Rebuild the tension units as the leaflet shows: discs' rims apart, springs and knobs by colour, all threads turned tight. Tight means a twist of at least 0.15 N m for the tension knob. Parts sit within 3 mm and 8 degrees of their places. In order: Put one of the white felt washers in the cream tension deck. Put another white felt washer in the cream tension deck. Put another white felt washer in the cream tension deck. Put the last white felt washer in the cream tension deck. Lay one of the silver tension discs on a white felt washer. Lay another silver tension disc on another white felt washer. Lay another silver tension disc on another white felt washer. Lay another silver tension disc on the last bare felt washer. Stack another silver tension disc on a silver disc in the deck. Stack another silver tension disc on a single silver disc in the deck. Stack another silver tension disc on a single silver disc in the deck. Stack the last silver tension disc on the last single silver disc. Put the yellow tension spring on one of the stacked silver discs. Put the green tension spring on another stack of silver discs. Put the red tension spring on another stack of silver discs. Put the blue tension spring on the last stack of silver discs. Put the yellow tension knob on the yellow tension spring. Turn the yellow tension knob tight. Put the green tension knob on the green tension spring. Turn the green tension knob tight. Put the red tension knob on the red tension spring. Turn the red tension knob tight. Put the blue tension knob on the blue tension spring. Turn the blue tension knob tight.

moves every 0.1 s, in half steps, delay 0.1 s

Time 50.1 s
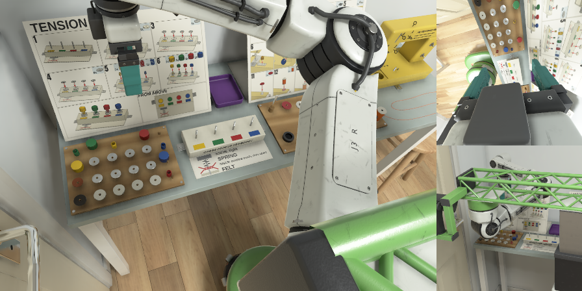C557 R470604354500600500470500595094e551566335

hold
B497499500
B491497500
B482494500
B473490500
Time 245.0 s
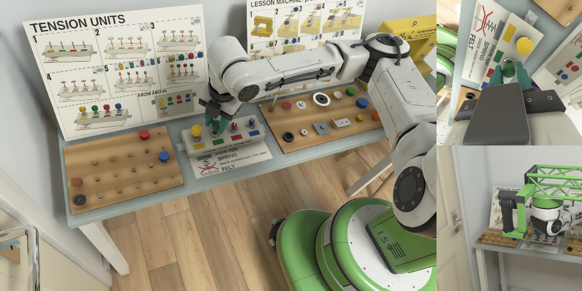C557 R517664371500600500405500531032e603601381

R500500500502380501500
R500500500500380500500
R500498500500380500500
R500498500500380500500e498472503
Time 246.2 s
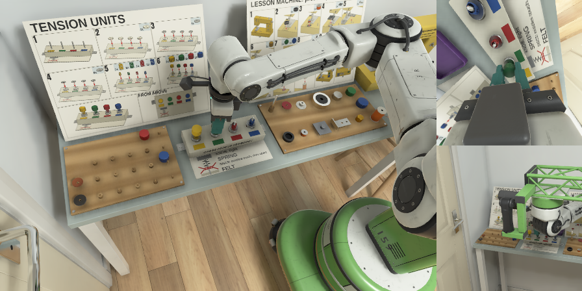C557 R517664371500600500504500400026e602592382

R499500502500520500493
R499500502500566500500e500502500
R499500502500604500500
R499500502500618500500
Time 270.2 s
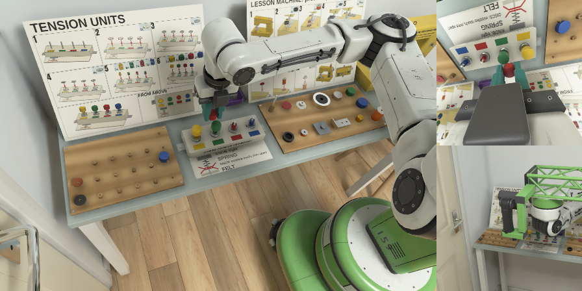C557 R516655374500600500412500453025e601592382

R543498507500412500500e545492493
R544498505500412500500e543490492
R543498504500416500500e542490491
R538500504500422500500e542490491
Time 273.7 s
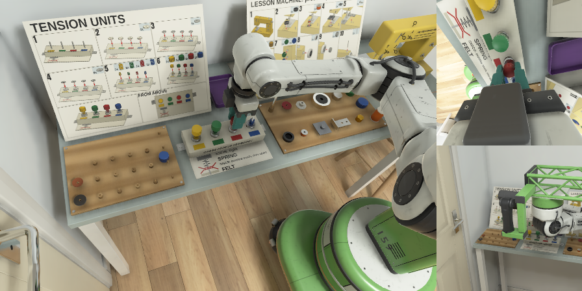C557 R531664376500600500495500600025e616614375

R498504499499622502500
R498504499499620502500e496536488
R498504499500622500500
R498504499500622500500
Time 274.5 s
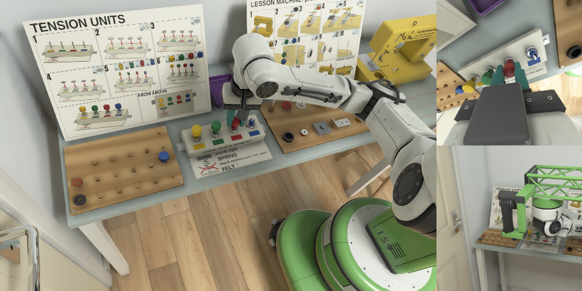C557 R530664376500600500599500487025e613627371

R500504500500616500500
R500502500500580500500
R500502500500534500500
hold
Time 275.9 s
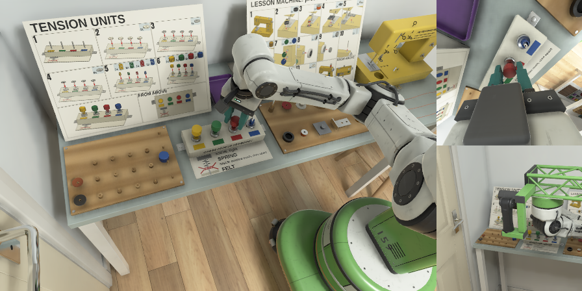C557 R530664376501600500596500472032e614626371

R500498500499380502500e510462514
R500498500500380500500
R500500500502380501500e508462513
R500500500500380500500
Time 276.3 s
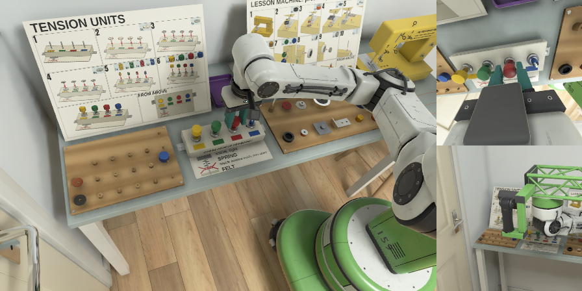C557 R530664376500600500582500557032e616618374

R502498501500380500500
R500498500500380500500e503466509
R501498498500380500500
R500500500500380500500
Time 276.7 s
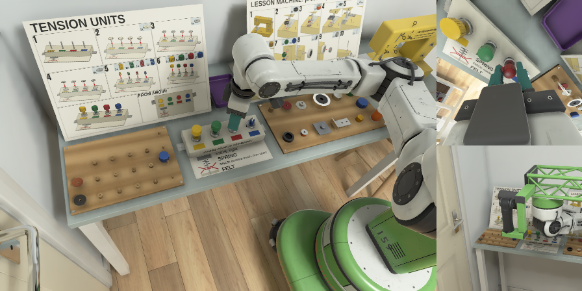C557 R530664376500600500507500600032e616610376

R500500500500380500500e503470507
R500498500500380500500
R500498500500380500500
R500500500499380502500e501470506
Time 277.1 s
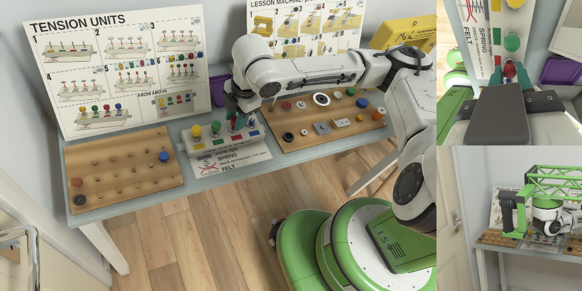C557 R530664376500600500426500568032e616604378

R500500500500380500500
R500498500500380500500
R500498500500380500500
R501500498500380500500e498474503
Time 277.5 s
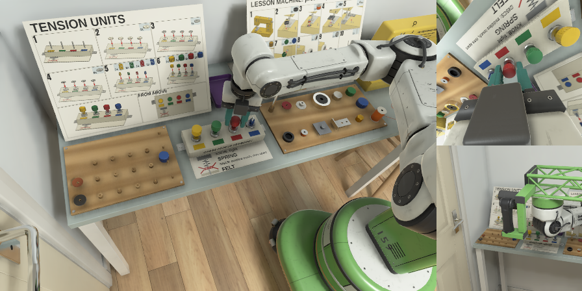C557 R530664376500600500401500485032e616599379

R501500498499380502500
R500498500499380502500
R499498502500380500500
R500500500500382500493e498474503
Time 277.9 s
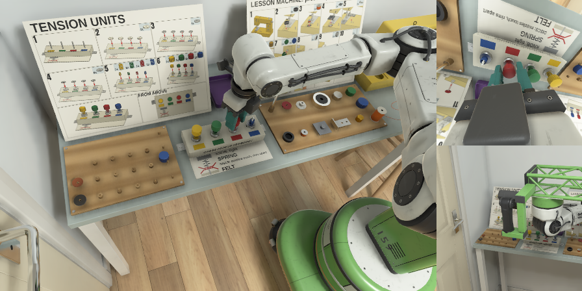C557 R530664376500600500450500413032e615594379

R500500500500420500500
R500498500500468500500
R500498500
R500498500499500502493
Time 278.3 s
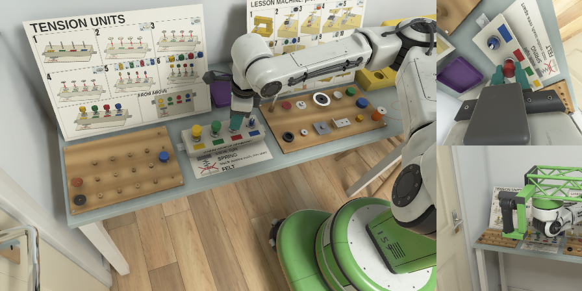C557 R530664376501600500495500400026e615591380

hold
R500498500500504500493
R500498500500540500504
R501498498500588500500
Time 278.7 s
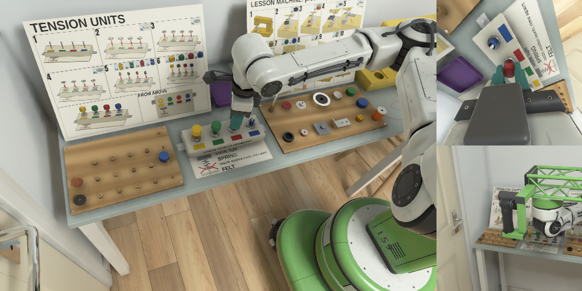C557 R530664376500600500491500400025e615592380

R501498498500614500500
R501498498500620500500
R501498498500620500500
R501498498500620500500e502518497
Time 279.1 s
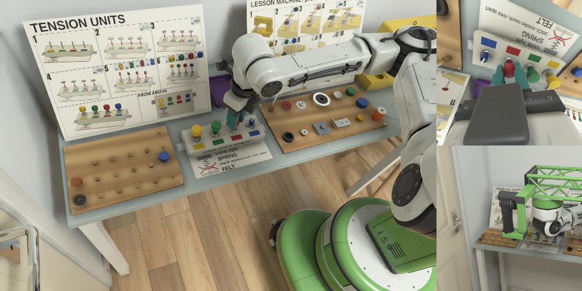C557 R530664376500600500420500440025e616598379

R501498498500620500500
R501498498500620500500
R499498497498620499500
R499498497498620499500
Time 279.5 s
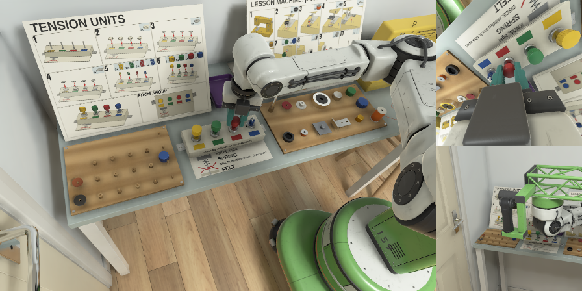C557 R530664376500600500403500525025e617603378

R498498499498620499500e498524496
R498498499498620499500
R498498499500620500500
R498498499500620500500e499526494
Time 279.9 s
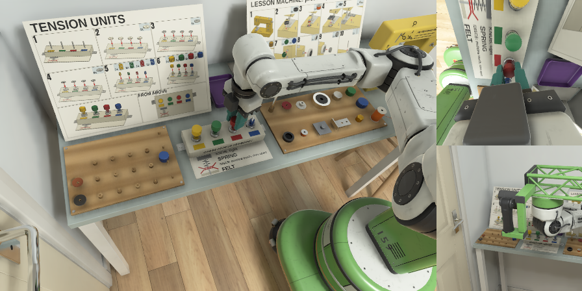C557 R531664376500600500459500591025e617609377

R498498499500620500500
R498498499500620500500
R498498499500620500500e495530492
R498498499500620500500
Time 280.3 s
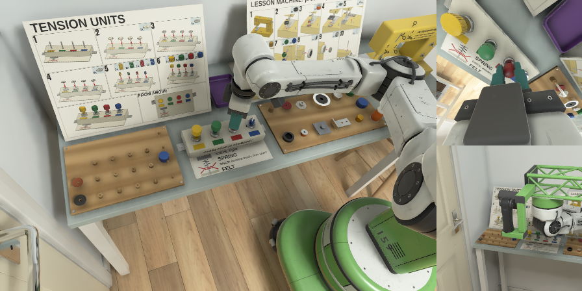C557 R531664376500600500545499589025e616615375

R498498499499620502500
R498498499499620502500e496536488
R498498499500620500500
R500498500500620500500e492534487
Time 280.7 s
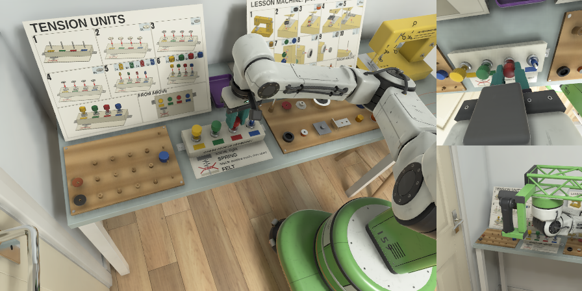C557 R530664376500600500598500521025e615623373

R500498500500620500500
R500498500500616500500e490536486
R500498500500580500500
R500498500500534500500
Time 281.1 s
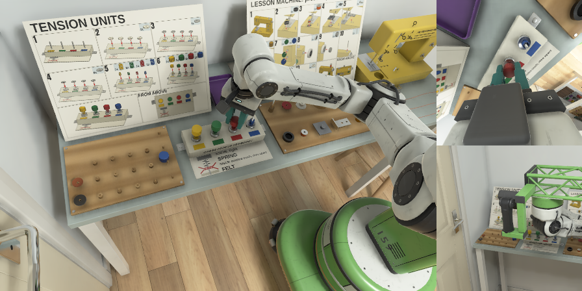C557 R530664376500600500580500441025e613630370

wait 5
R500496500
hold
hold
R500496500500500500510
R500496500500500500507
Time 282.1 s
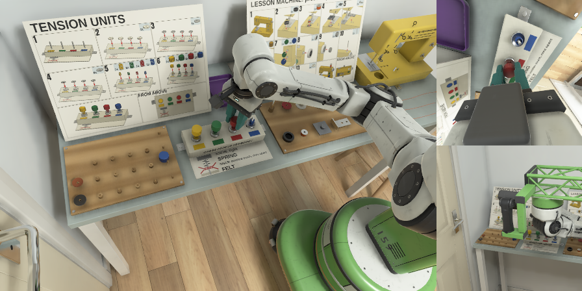C557 R530664376500600500576500435025e612630370

hold
hold
R500500500500480500500
R500500500500436500500e509478508
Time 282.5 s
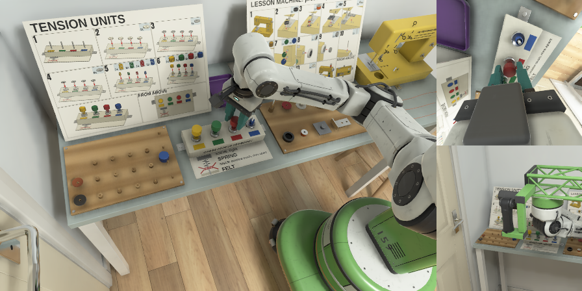C557 R530664376500600500579500439032e613629370

R500500500500398500500
R500500500500382500500e512460515
R501500498500380500500
R503498499500380500500
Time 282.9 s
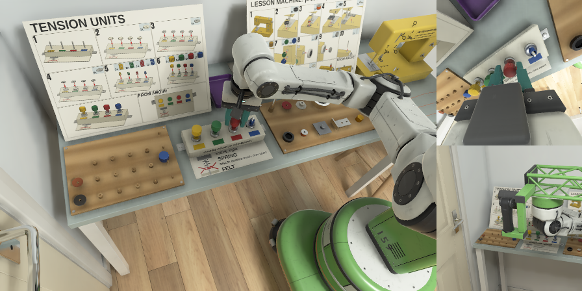C557 R530664376500600500599500516032e615622373

R502500501500380500500e508464513
R500500500499380502500
R500498500499380502500
R500498500500380500500e503464509
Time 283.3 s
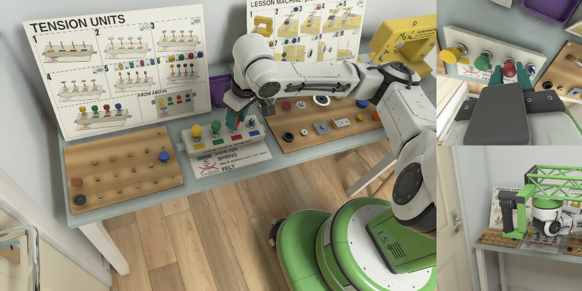C557 R530664376500600500549500587032e616615375

R500500500500380500500
R500500500500380500500
R500500500500380500500e502468508
R500498500500380500500
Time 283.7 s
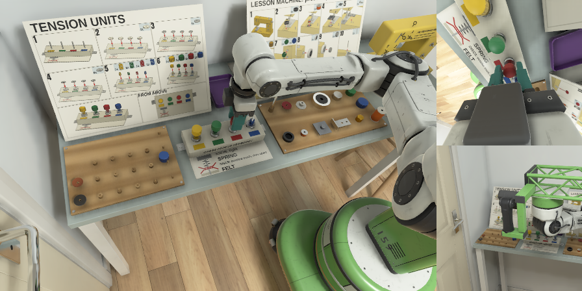C557 R530664376500600500463500593032e616608377

R500498500500380500500
R500498500500380500500
R500500500500380500500e501470506
R500500500499380502500
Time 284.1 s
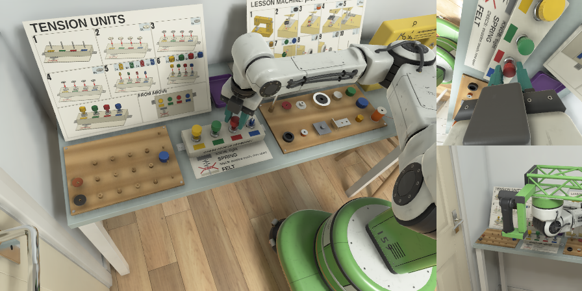C557 R530664376501600500404501529032e616602378

R500500500499380502500
R501500498502380501500e498474503
R501498498502380501500
R500498500500380500500
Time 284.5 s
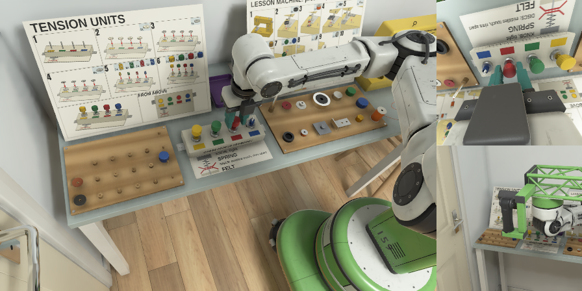C557 R530664376500600501418500443032e616596379

R500500500500380500500
R500500500500380500500
R500500500500398500493
R499498502499444502500
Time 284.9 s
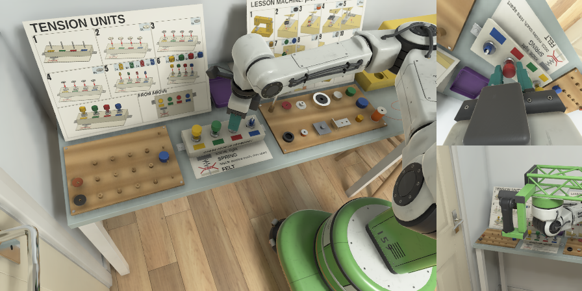C557 R530664376500600501488501401032e615592379

hold
hold
R501500498500500500493
hold
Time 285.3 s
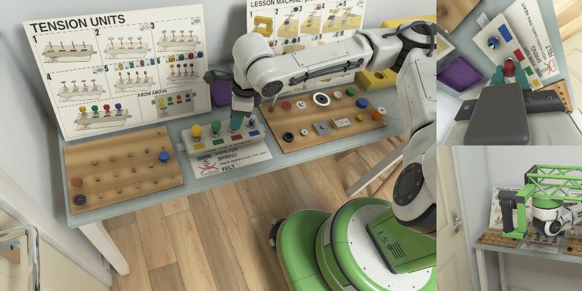C557 R530664376500600500495500400026e616592379

R501500498500518500500e497496501
R500500500501564498493
R500500500500604500504
R500500500500618500500
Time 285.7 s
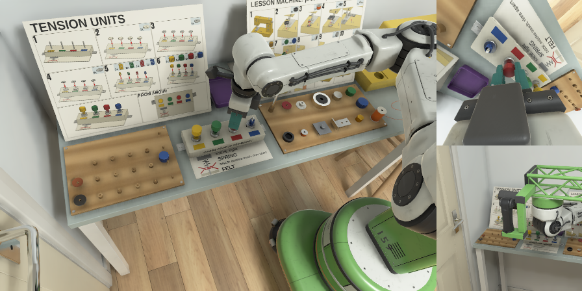C557 R530664376500600500454500411025e616594379

R500500500500620500500
R501500498500620500500e499520497
R501500498498620499500
R501500498498620499500
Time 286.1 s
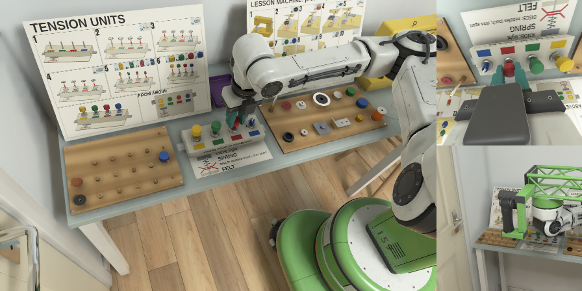C557 R530664376500600500402500480025e617599379

R500500500498620499500
R500500500500620500500e498524496
R500500500500620500500
R500500500498620499500
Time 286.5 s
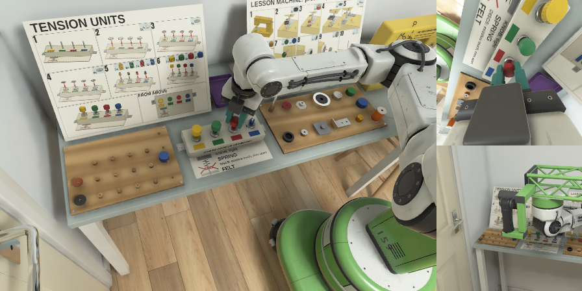C557 R530664376500600500423500564025e617605378

R500500500498620499500e501522496
R500500500500622500500
R500500500500622500500
R500500500500620500500
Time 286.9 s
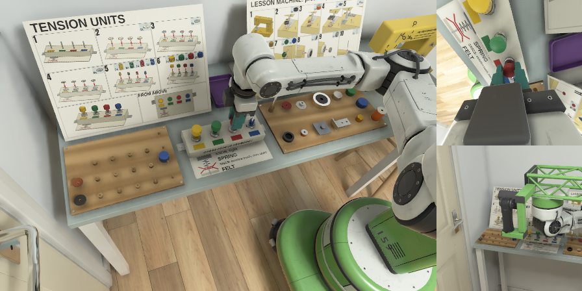C557 R530664376500600500502500600025e616611376

R500500500500620500500e495530492
R500500500500620500500
R500500500500620500500
R500500500500620500500e495532490
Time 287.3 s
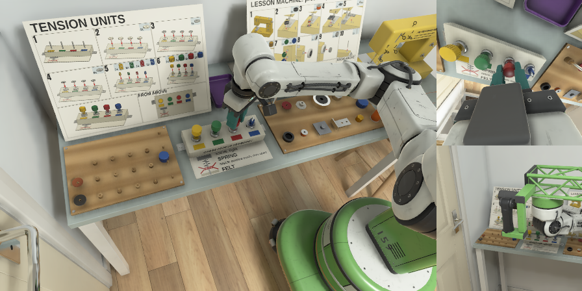C557 R530664376500600500579500561025e616618374

R500500500500620500500
R500500500500620500500e493534488
R500500500500620500500
R500500500500620500500e490536486
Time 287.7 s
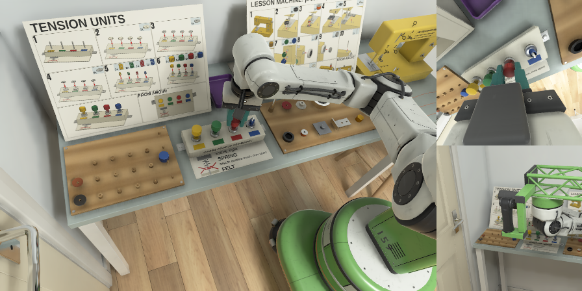C557 R530664376500600500597500476025e614625372

R500500500500602500500
R500500500500556500500
hold
hold
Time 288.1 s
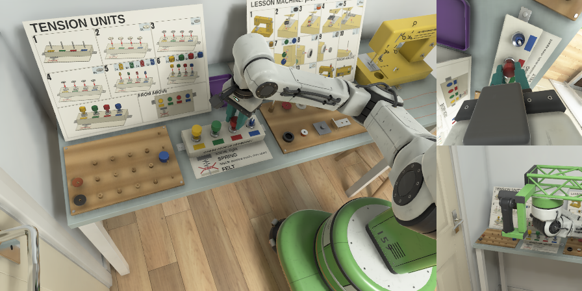C557 R530664376500600500576500435025e613630370

hold
hold
hold
R500502500
hold
hold
R500502500500500500510
R500502500500500500507
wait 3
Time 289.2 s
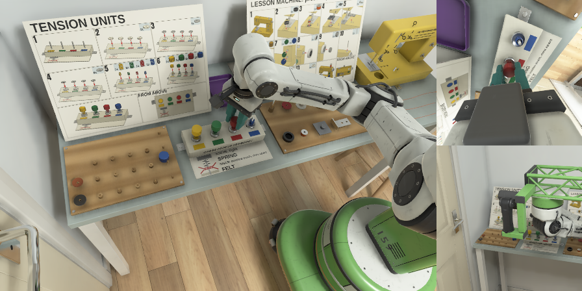C557 R530664376500600500576500435034e613630370

hold
R500498500500482500500
R500498500500436500500e508476510
R500500500500398500500
